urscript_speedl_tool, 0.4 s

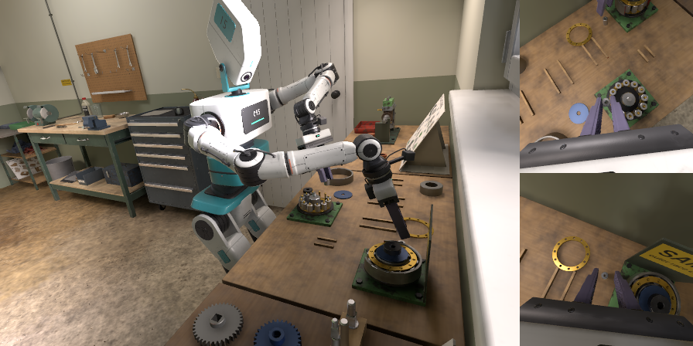R 335 494 723, 36 93 -8, -24 1 -97, 38. L 188 444 1015, 20 93 -31, -84 0 -55, 19. Base. Camera 1363, -4 36 93, 99 12 0

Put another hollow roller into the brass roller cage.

speedl(in_tool([0.000, 0.000, 0.000, 0.00, 0.00, 0.00]), a=5) # right
rq_move(180) # right
speedl(in_tool([0.006, 0.029, -0.002, -0.05, 0.00, 0.11]), a=5) # left
rq_move(255) # left
set_base([0.000, 0.000, 0.000])
